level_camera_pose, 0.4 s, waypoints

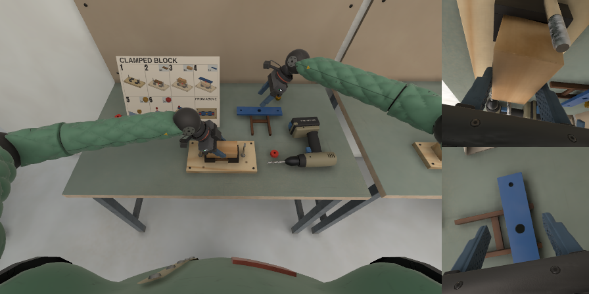R 185 630 712, -50 87 1, 2 0 100, 71. L 6 655 457, 54 83 10, 1 -12 99, 55. Base. Head 0 54. Camera 1513, 0 82 58, 100 0 0
R546657428450587501502500600071 L502664364554583510501488599055 B500500500 E500500

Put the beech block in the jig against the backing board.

R546658428 L502666365554584501501498600050
